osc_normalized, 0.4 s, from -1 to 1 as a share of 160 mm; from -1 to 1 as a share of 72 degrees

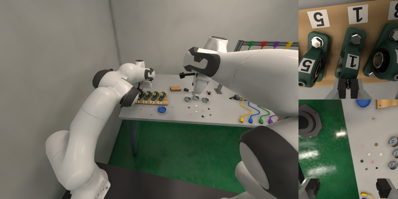R 538 -138 338, 9 12 -99, 99 -7 8, 80. L 794 268 99, 0 0 -100, -1 100 0, 6. Camera -80 16 725, 76 15 -64, 19 -98 0

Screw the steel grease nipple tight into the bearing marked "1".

[0.000, -0.001, 0.000, 0.000, 0.000, 0.000, -1.00, 0.001, -0.005, 0.000, -0.001, -0.005, -0.654, 0.86]
